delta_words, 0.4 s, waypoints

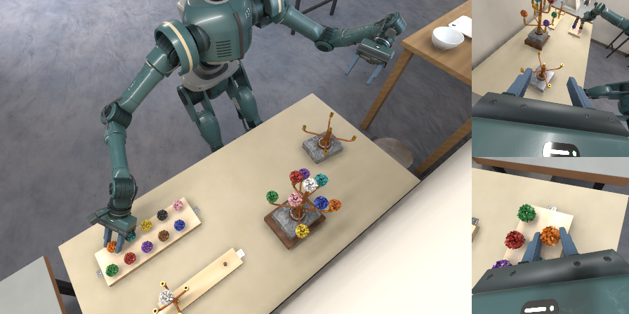R -419 892 226, -29 72 -63, -91 -1 41, 35. L 411 675 747, -56 49 -67, -77 -1 64, 70. Base. Camera 945, -2 85 53, 100 3 0

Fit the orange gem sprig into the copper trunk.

R right 10 up 40 away 10 tipnear 1 close 12 L down 1 B501500500
